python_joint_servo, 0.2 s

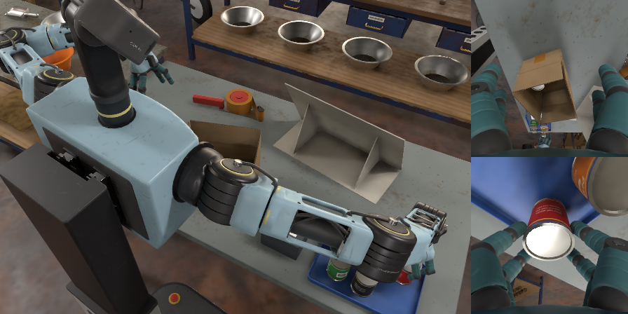R joints 60 75 -94 69 88 -49 -51, 430 -573 854, 11 -11 -99, 66 75 0, 50, tips 18 -34 131, 19 32 131, -19 27 131, -19 -29 131. L joints 66 83 -64 123 98 -85 -137, 388 292 1082, 1 -21 -98, 100 8 0, 112, tips 19 66 131, 19 -66 131, -19 -66 131, -19 67 131. Torso joints 805. Base. Camera -264 -500 1839, 55 40 -73, 58 -81 -1
right.servo_j([1.041, 1.304, -1.644, 1.210, 1.532, -0.850, -0.892])
right.gripper.move(0.050)
right.move_thumb(0.018, -0.034, 0.131)
right.move_index(0.019, 0.032, 0.131)
right.move_middle(-0.019, 0.027, 0.131)
right.move_ring(-0.019, -0.029, 0.131)
left.servo_j([1.148, 1.455, -1.111, 2.139, 1.706, -1.486, -2.388])
left.gripper.move(0.112)
left.move_thumb(0.019, 0.066, 0.131)
left.move_index(0.019, -0.066, 0.131)
left.move_middle(-0.019, -0.066, 0.131)
left.move_ring(-0.019, 0.067, 0.131)
torso.move(0.805)
base.move(0.000, 0.000, 0.000)

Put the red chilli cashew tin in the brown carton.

right.servo_j([1.042, 1.306, -1.644, 1.213, 1.531, -0.851, -0.892])
right.gripper.move(0.032)
right.move_thumb(0.019, -0.010, 0.124)
right.move_index(0.019, -0.005, 0.117)
right.move_middle(-0.019, -0.007, 0.116)
right.move_ring(-0.019, 0.007, 0.116)
left.gripper.move(0.111)
left.move_ring(-0.019, 0.066, 0.131)
